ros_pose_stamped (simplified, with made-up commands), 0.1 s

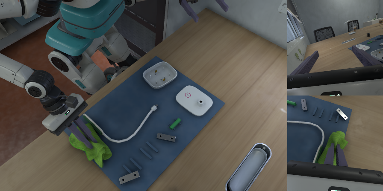R 328 -511 46, 51 -8 -86, -15 -99 1, 9. L 507 157 158, 75 -65 -7, -66 -75 -8, 128. Base. Camera 625 -724 802, -24 50 -83, 90 43 0
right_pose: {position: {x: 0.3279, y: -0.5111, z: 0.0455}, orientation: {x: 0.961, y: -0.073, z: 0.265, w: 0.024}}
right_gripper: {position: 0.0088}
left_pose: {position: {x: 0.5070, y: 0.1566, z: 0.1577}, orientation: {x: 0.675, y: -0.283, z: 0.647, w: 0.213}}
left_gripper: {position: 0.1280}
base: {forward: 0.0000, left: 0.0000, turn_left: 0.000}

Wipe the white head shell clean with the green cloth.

right_pose: {position: {x: 0.2995, y: -0.4971, z: 0.0416}, orientation: {x: 0.963, y: -0.076, z: 0.258, w: 0.021}}
right_gripper: {position: 0.0043}
left_pose: {position: {x: 0.5071, y: 0.1563, z: 0.1576}, orientation: {x: 0.676, y: -0.283, z: 0.647, w: 0.213}}
